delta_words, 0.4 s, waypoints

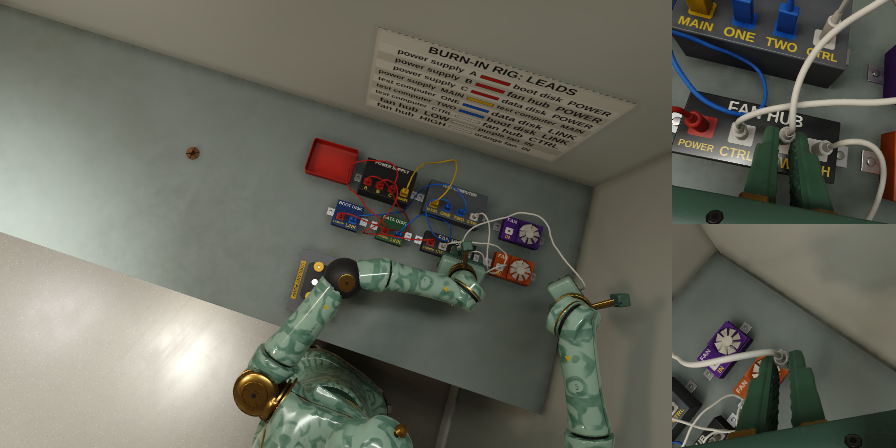R 546 998 34, 49 82 29, 51 0 -86, 10. L 348 1207 152, 18 80 57, 95 1 -31, 10. Base. Camera 1272, 1 98 19, 100 -1 0

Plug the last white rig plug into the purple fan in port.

R right 0 close 10 L down 13 near 1 close 10 B500500500
